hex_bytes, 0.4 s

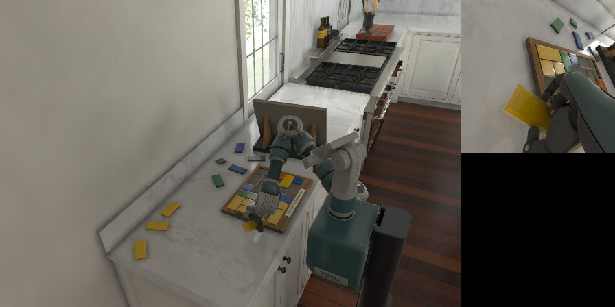R 34 1043 1026, 7 100 -1, -37 3 93, 26, tips 16 19 107, 16 75 107, 6 45 63, -10 42 56, -22 42 51. Base. Camera 1110, -4 55 83, 100 6 0

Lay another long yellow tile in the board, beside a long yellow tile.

47BB0682E800771705E4F800800800800800800800800800800800800800800800800800800
